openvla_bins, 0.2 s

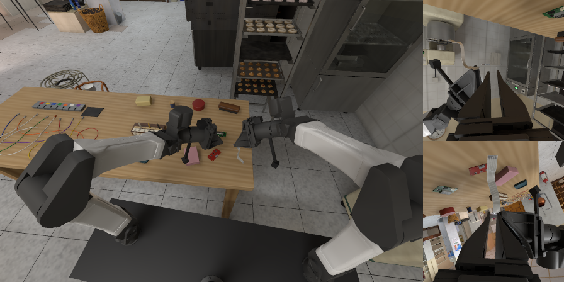R 102 15 631, -79 9 60, -55 32 -77, 11. L 32 3 643, 87 -7 49, -43 -61 66, 12. Camera 648, 0 -60 -80

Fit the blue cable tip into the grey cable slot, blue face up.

136 131 127 146 123 108 31 128 127 143 136 118 155 122
